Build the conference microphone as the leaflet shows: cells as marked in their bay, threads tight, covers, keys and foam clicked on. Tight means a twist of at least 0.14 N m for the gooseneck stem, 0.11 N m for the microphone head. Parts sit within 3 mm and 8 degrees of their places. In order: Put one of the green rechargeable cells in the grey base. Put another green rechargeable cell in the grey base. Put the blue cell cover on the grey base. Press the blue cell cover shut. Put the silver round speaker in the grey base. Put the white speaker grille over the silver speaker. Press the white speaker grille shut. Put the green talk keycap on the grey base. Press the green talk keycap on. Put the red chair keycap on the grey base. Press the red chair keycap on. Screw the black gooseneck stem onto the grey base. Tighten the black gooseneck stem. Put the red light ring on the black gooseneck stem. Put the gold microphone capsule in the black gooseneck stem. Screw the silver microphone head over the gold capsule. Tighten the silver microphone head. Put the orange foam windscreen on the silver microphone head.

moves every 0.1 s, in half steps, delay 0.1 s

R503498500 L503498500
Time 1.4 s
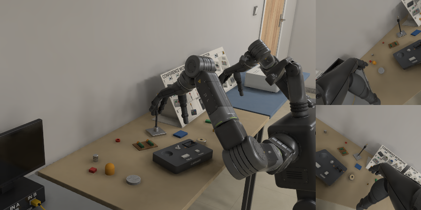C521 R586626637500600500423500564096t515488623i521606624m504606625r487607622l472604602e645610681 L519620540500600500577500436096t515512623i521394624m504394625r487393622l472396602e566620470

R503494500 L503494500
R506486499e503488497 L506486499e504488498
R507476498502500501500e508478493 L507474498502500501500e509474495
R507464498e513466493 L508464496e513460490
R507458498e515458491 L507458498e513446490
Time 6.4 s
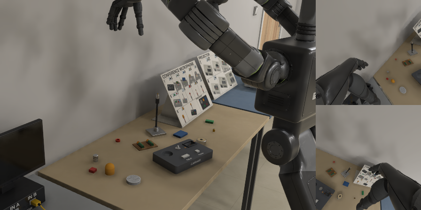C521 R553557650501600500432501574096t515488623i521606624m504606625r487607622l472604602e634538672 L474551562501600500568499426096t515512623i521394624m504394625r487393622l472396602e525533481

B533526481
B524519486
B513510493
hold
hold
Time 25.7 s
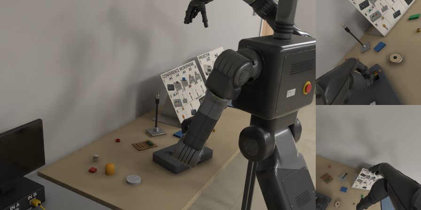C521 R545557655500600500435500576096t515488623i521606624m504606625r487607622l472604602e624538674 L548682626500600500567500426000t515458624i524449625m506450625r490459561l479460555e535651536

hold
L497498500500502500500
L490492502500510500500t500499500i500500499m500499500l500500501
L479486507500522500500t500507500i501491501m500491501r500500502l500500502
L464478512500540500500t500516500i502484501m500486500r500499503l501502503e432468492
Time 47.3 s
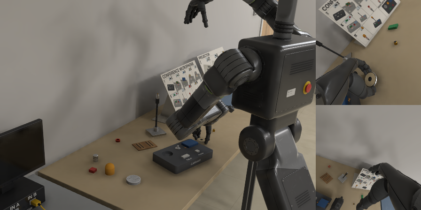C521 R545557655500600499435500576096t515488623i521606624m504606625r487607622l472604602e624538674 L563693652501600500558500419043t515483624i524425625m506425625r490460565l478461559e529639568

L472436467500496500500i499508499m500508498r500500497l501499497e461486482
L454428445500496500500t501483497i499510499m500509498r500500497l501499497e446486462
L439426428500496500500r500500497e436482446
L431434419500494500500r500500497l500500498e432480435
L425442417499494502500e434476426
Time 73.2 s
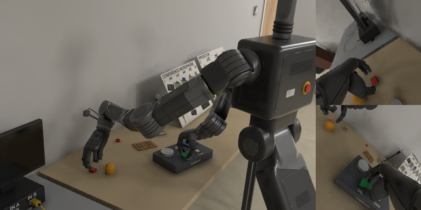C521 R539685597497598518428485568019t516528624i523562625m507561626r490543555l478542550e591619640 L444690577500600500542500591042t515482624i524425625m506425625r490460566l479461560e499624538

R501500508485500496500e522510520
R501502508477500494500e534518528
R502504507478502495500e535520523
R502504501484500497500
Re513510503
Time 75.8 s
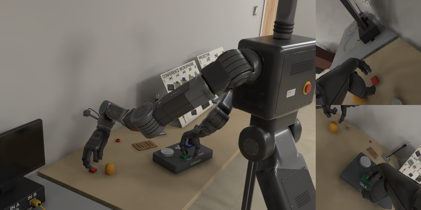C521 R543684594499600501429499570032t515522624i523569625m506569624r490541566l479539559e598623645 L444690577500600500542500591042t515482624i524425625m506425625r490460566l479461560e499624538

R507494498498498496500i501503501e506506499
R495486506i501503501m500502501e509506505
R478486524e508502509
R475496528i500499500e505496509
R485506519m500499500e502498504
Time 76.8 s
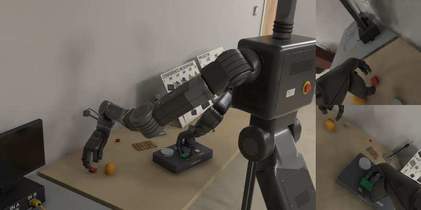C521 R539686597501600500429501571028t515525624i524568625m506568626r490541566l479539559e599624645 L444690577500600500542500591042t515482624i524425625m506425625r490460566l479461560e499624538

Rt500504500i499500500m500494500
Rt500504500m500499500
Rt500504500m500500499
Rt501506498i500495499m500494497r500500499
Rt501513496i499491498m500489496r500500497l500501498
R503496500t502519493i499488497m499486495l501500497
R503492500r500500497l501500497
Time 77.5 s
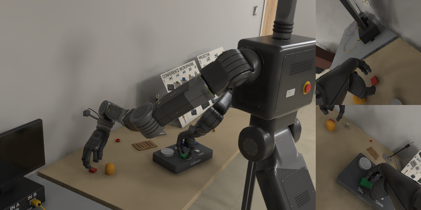C521 R539686597501600500428501570019t515530624i523565625m507564625r490541564l479539558e599624646 L444690577500600500542500591042t515482624i524425625m506425625r490460566l479461560e499624538

R503490500t502520493r500500497l501501497
Rr500500497l501500498
Rr500500497l500500498
hold
Rr500501497l500500498
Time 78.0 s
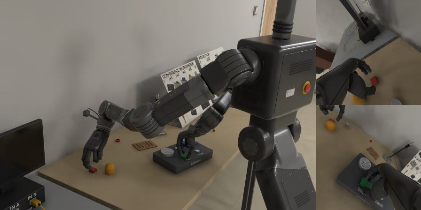C521 R539686597501600500428501570019t515531624i524565625m506564626r490540559l479539554e599623646 L444690577500600500542500591042t515482624i524425625m506425625r490460566l479461560e499624538

Rt501515495i499492497m500490496r500500498 L503498500t500498500i500502500m500502500
R503492500500496500500t500505499i500497499m500497499r500500501l501500500 L503506500500502500500t500495500
R503492500500494500500t500499500i500501500m500501500l500500501 L503516503500506500500t500498500m500502500
Rt500499500i500501500 L504526501t500498500
R504492498t500499500i500502500m500502500 L503528500t500493499i500504500m500504499r500500499l500500499
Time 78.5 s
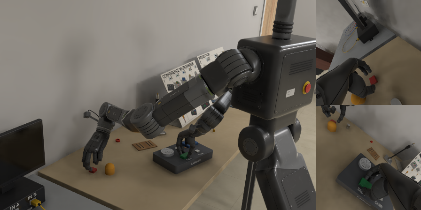C521 R539685597501600500427501568022t515529624i524567625m506565626r491541559l479539554e599623647 L444694577500600500544500590036t515478624i524427625m506427625r490460566l479461560e500625538

R503478500t500498500i500502500m500502500e506504502 L501518498500498500500t500496500i500505500m500505500r500500501l501500500
R505462509500498500500e508498512 L502506501500494500500t500496500i500505500m500505500
R512460546502494501500t500497500i500502500m500504499r500500502l500500502e512466548 Lt500497500i500505500m500504500r500500501
R521470583502492501500m500503499e527446578 Lt500497500i500505500m500505500
R525486612500490500500t500498500e554446592 Lt500497500i500505500m500505500
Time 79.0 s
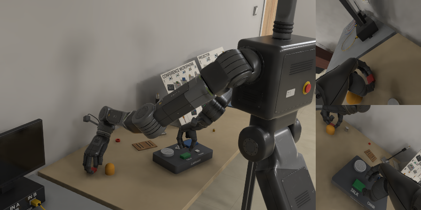C521 R540679603500600500425500566028t515526624i524569625m506569626r491541561l479539555e601620651 L444697577500600500542500591023t515472624i524434625m506434625r490460566l479461560e501625541

R529498623498490499500r500500502l500500502 Lt500501500i500505500m500505500
R533504629500490500500m500499500 Lt500496499i499502499m500501499r500500499
R535506626500488500500r500500502 Lt501488497i499503499m500503498r500500497l500500498
R541506622500488500500r499500502l500500502 Lt502481494i499505498m500505497l500500497
R549506624500488500500 Lt501483495i499507498m500506497r500500497
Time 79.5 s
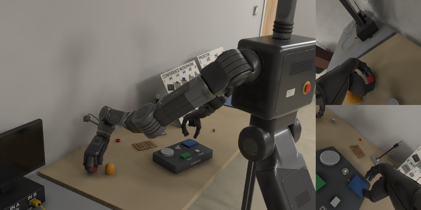C521 R548679634501600500419501558029t515525624i524570625m506569625r491541563l478539557e618608672 L444696578500600500542500591020t515471624i524436625m506436625r490460565l479461558e501626541

R559506619499490502500r500500502e610464542 Li499509497m500508497r500500497l501500497
R566506617499490502500l501500501e616470531 Lr500500497
R572508609500488500500 Lr500500497l501499498
R577508605500488500500 Lr500500497l500500498
R582508602500490500500
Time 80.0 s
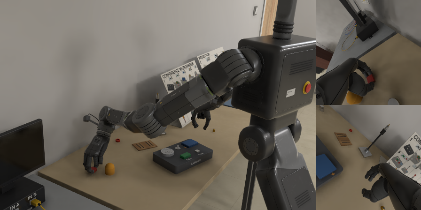C521 R565682666501600500413501549029t515525624i524570625m506569625r490541566l479539559e651596683 L444696577500600500542500591019t515470624i524436625m506436625r490460560l479461554e501625541

R584510600500490500500 Lr500499497l500500498
R580516592500490500500
R570522582500490500500e564492490
R546528552e540512488 Lr499499499l500499499
R523532526500496500500e516526490
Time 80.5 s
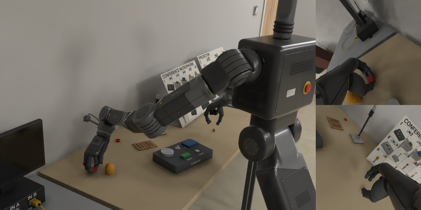C521 R583687687501600500409501542029t515525624i524570625m506569625r490541566l479539559e669592682 L444696578500600500542500591019t515470624i524436625m506436625r490459557l479460552e501626541

R508522506e501516496
Lr500498499l500499500
hold
hold
R501498498
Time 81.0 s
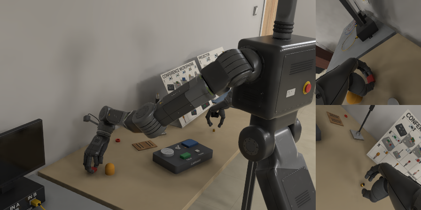C521 R584690688501600500409501541029t515525624i524570625m506569625r490541566l479539559e669594681 L444696578500600500542500591019t515470624i524436625m506436625r490457556l478459551e501625541

hold
L500498497
R498498499
L500498497
R498498499
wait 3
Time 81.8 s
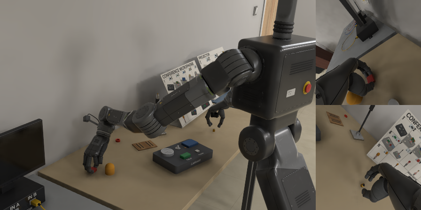C521 R584690688501600500409501541029t515525624i524570625m506569625r490541566l479539559e668594681 L444696577500600500542500591019t515470624i524436625m506436625r490457556l478459551e501625541

L504478501500504500500
L512458504500510500500
L538442520502526501500
L567440535500544500500e493494445
L592444548500556500500t502484496l500499499e495494452
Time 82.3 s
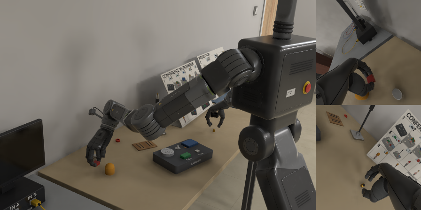C521 R584690688501600500409501541029t515525624i524570625m506569625r490541566l479539559e668594681 L449688580500600500552500585019t515470624i524436625m507436625r490457556l478459551e500625535

L604448555500560500500e498496468
L613452560501562498500e501500480
L613456560500562497500e501500493
L617462555498562499500e502502501
L620466552500562500500e502504510
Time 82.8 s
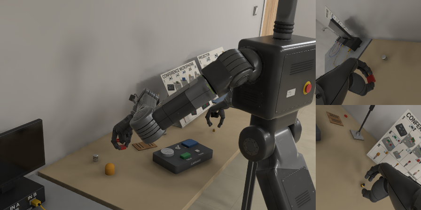C521 R584690688501600500409501541029t515525624i524570625m506569625r490541566l479539559e668594681 L478675595500600500590500543019t516470624i524437625m506436625r490457556l478458550e499624528

L623472548500562500500e506508512
L624480540501560498500e507510516
L628488536500562497500
L631496528500562497500
L629506521500562500500
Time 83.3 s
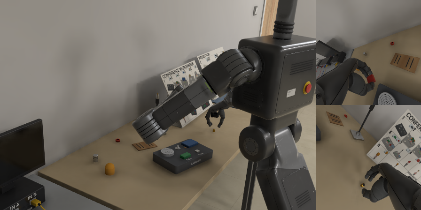C521 R584690688501600500409501541029t515525624i524570625m506569625r490541566l479539559e668594681 L510671606500600499599500490019t516470624i524437625m506436625r490457556l478458550e502627532

L633514517500562500500e518520522
L631518513501560498500e518518525
L631520510501560498500e522520528
L621526505501558498500e524522524
L609528505498552499500e522520523
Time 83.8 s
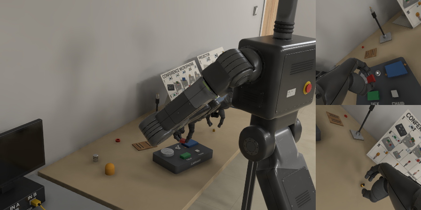C521 R584690688501600500409501541029t515525624i524570625m506569625r490541566l479539559e668594681 L543676609499600500581501441019t516470624i524437625m506436625r490457556l478458550e507633538

L574532503498538499500
L540532501501524498500
L514522498501512498500
hold
L498500499
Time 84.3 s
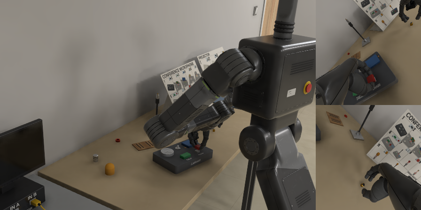C521 R584690688501600500409501541029t515525624i524570625m506569625r490541566l479539559e668594681 L554682610500600500567500426019t516470624i524437625m506436625r490457556l478458550e510635540

hold
hold
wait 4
L493504505486500502500
L490510512470500502500
L493510515468500502500
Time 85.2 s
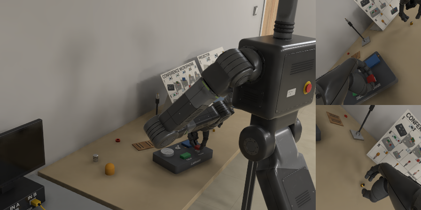C521 R584690688501600500409501541029t515525624i524570625m506569625r490541566l479539559e668594681 L553683610500600497567498426019t516470624i524437625m506436625r490457556l478458550e510635541

L498508509474500500500
L500506503484500500500
L500506497
L499502494
L499500492
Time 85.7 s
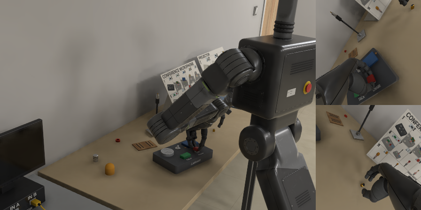C521 R584690688501600500409501541029t515525624i524570625m506569625r490541566l479539559e668594681 L552685611499597478567484428019t516470624i524437625m506436625r490457556l478458550e512635549

L500500490503500500500
L499500489508500499500
L497502488518500499500
L497504488530500498500e484496456
L498504490530500498500
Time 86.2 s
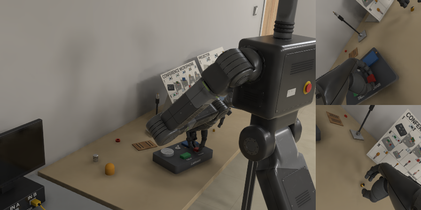C521 R584690688501600500409501541029t515525624i524570625m506569625r490541566l479539559e668594681 L552685610499599484567488427019t516470624i524436625m507436625r490457556l478458550e511635545

L499504494521500499500
L498502499510500500500t502483495i499507498m499508497
hold
hold
hold
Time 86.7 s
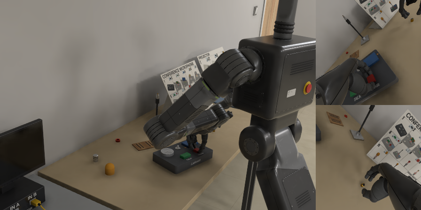C521 R584690688501600500409501541029t515525624i524570625m506569625r490541566l479539559e668594681 L552686610500600499567499426019t517471624i524436625m506437625r490457556l478458550e510635539

hold
L498498499500498500500t500491498i500504499m500503499
L498498499500494500500t499500500i500501500m500501500
Lt500501500i500499500m500499500
Lt500501500i500498500m500498500
Lt500501500i500497500m500497500
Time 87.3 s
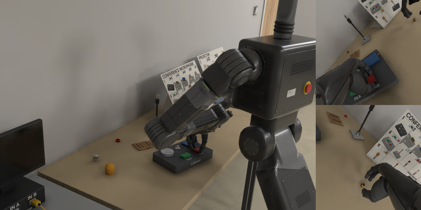C521 R584690688501600500409501541029t515525624i524570625m506569625r490541566l479539559e668594681 L552686610500600499569499428023t516473625i524435625m506435625r490457556l478458550e510636539

L500498497t500502500i500497500m500497500
L500486497503504500500t500505499i500496500m500495500r500502504l500502503
L504474495503506500500t499504500r500501504l500501503
L515476481t499502500i499497500r500502507l501502506
L528490468l501501503
